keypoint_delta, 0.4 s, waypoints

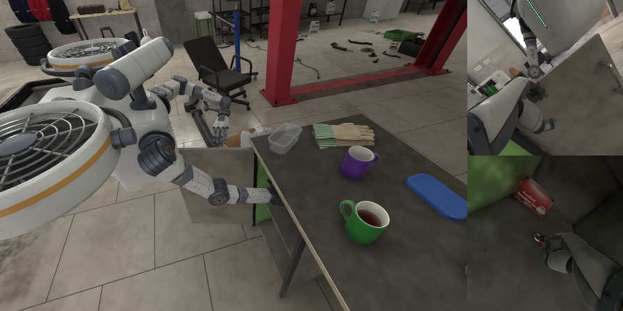R 267 905 586, 19 98 3, 96 -19 20, 0, tips 32 78 95, 29 110 122, 5 40 64, -10 38 59, -22 38 55. L -113 653 821, -7 87 -49, 13 50 86, 50, tips 15 -14 124, 21 -79 125, 4 -79 125, -12 -80 122, -27 -82 109. Camera 922, -3 67 74, 100 5 0

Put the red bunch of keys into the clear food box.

R508506501493501499493502498t500500500i500500500m500500500r500500500l500500500 L500500500500498496501502504t500501500i500500500m500500500r500500500l500499500
